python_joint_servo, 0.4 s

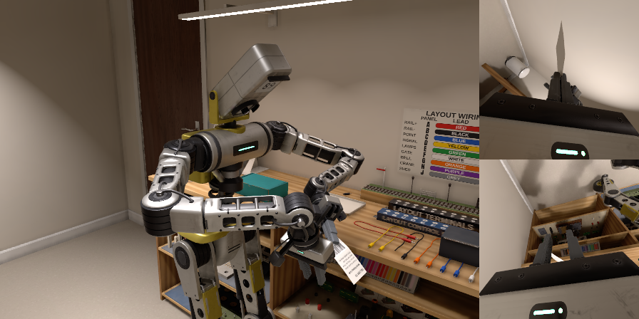R joints 78 48 -78 92 98 -77 -48, 484 -167 150, 0 38 -93, -100 0 0, 28. L joints 68 38 -93 124 5 -47 3, 453 -26 176, 68 -62 -39, 51 2 86, 0. Torso joints 472. Base. Camera 884 -844 647, -66 70 -26, 73 69 -1
right.servo_j([1.353, 0.834, -1.368, 1.614, 1.708, -1.350, -0.835])
right.gripper.move(0.028)
left.servo_j([1.187, 0.664, -1.615, 2.165, 0.083, -0.823, 0.057])
left.gripper.move(0.000)
torso.move(0.472)
base.move(0.000, 0.000, 0.000)

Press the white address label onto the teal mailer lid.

right.servo_j([1.353, 0.836, -1.368, 1.618, 1.706, -1.350, -0.833])
left.servo_j([1.186, 0.664, -1.614, 2.167, 0.082, -0.826, 0.057])
base.move(-0.110, 0.000, -0.001)
